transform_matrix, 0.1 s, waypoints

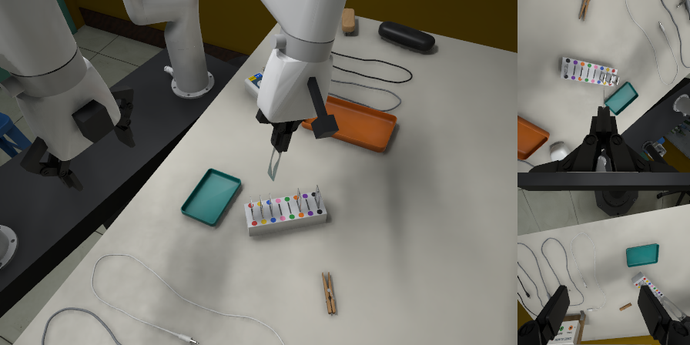R 369 -130 255, 0 0 -100, 0 100 0, 89. L 531 96 200, -4 -28 -96, -48 -84 27, 0. Camera 782 -278 690, -38 47 -79, 80 59 -4
right matrix: -1.000 0.001 0.001 0.369 0.001 1.000 0.000 -0.130 -0.001 0.000 -1.000 0.255; gripper: 0.089
left matrix: 0.879 -0.475 -0.043 0.531 -0.467 -0.837 -0.285 0.096 0.100 0.270 -0.958 0.200; gripper: 0.000

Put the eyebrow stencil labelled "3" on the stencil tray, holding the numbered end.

right matrix: -1.000 0.001 0.001 0.369 0.001 1.000 -0.001 -0.130 -0.001 -0.001 -1.000 0.255
left matrix: 0.961 -0.274 -0.021 0.478 -0.247 -0.828 -0.503 0.083 0.121 0.489 -0.864 0.183
